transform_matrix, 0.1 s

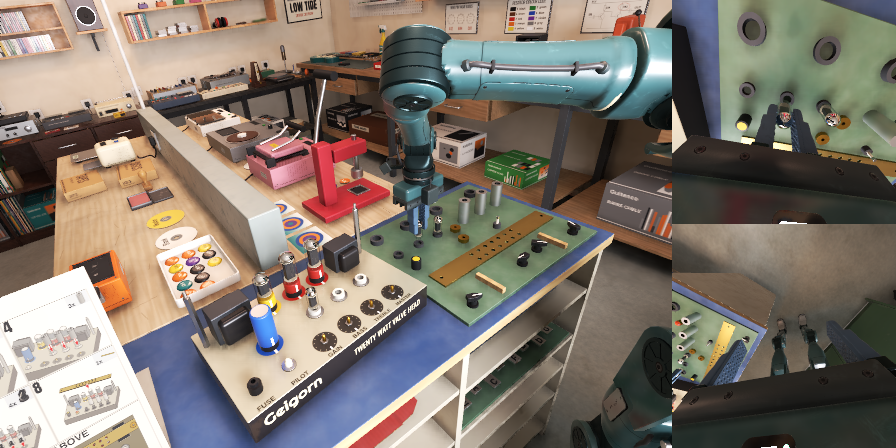R 481 -10 323, 0 0 -100, 0 -100 0, 110. L 274 539 69, 1 0 -100, 72 -69 1, 20. Base. Camera -475 520 542, 82 24 -52, 21 -97 -12
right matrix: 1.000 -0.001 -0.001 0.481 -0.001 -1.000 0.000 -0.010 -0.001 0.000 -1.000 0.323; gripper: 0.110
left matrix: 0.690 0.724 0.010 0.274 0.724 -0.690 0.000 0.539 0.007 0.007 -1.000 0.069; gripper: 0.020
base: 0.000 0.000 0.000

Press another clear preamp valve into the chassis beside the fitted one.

right matrix: 1.000 -0.001 0.000 0.481 -0.001 -1.000 0.000 -0.010 0.000 0.000 -1.000 0.324
left matrix: 0.683 0.730 0.002 0.241 0.730 -0.683 0.002 0.546 0.003 0.000 -1.000 0.093; gripper: 0.010
